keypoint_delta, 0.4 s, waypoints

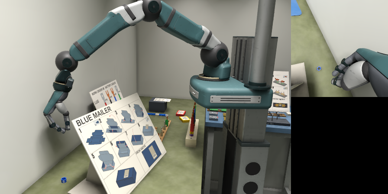R -289 327 830, 40 91 3, -90 40 -17, 1, tips 15 39 124, 24 55 126, 7 55 125. Base. Camera 1339, 0 25 97, 100 0 0

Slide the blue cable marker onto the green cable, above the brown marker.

R494581479507497506499501503t500499500i500500500m500501500 B500500500
